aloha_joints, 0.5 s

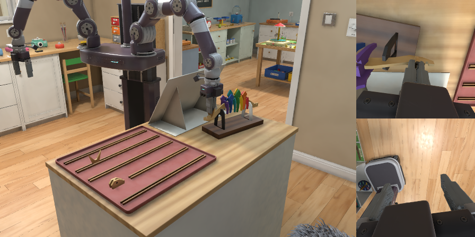R joints 43 21 32 100 0 27 -43, 322 -432 198, 0 0 -100, 0 -100 0, 94. L joints 79 41 31 79 -1 30 -13, 142 608 124, -1 -1 -100, 91 -42 -1, 5. Torso joints 786. Base. Camera 1382 1152 650, -80 -46 -39, -50 87 0
[1.373, 0.710, 0.542, 1.377, -0.017, 0.522, -0.218, 0.06, 0.750, 0.366, 0.551, 1.753, 0.000, 0.473, -0.750, 1.00, 0.786, 0.000, 0.000, 0.000]

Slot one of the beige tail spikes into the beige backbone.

[1.374, 0.716, 0.542, 1.373, -0.018, 0.520, -0.218, 0.21, 0.750, 0.366, 0.551, 1.753, 0.000, 0.473, -0.750, 1.00, 0.786, 0.000, 0.000, 0.000]
